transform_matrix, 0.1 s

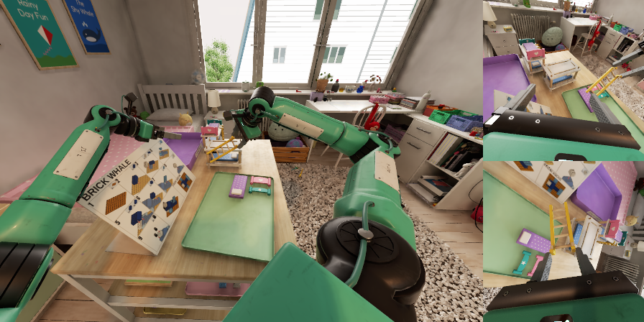R 545 -471 286, 57 -4 -82, 80 -19 56, 49. L 733 -276 319, 10 -88 -47, -99 -12 1, 110. Base. Head -45 34. Camera 107 -55 581, 59 -59 -55, -71 -71 0
right matrix: 0.183 0.802 0.568 0.545 0.980 -0.195 -0.040 -0.471 0.078 0.564 -0.822 0.286; gripper: 0.049
left matrix: 0.061 -0.993 0.101 0.733 -0.467 -0.118 -0.876 -0.276 0.882 0.006 -0.471 0.319; gripper: 0.110
base: 0.000 0.000 0.000
head: -0.785 0.592

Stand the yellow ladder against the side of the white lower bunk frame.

right matrix: 0.088 0.823 0.561 0.588 0.993 -0.029 -0.114 -0.490 -0.078 0.567 -0.820 0.311; gripper: 0.039
left matrix: 0.061 -0.993 0.101 0.733 -0.467 -0.117 -0.877 -0.276 0.882 0.006 -0.471 0.319
head: -0.784 0.592
